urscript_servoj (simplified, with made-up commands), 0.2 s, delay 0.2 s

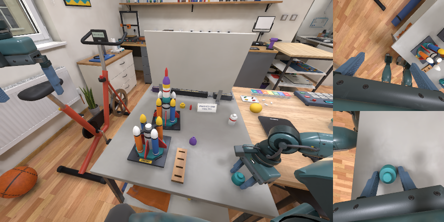R joints 76 105 -104 137 -95 60 -55, 233 -338 17, 2 26 -97, 99 -11 0, 46. L joints 120 39 -97 83 -68 105 -135, 486 218 324, 0 0 -100, 0 -100 0, 110. Torso joints 326. Base. Camera 112 -26 487, 75 -24 -62, -30 -95 0
right: servoj([1.3271, 1.8342, -1.8100, 2.3868, -1.6559, 1.0456, -0.9539])
right: rq_move(148)
left: servoj([2.1029, 0.6796, -1.6980, 1.4410, -1.1836, 1.8303, -2.3548])
left: rq_move(0)
set_torso([0.326])
set_base([0.000, 0.000, 0.0000])

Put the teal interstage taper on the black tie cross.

right: rq_move(189)
set_base([0.000, 0.000, -0.0001])
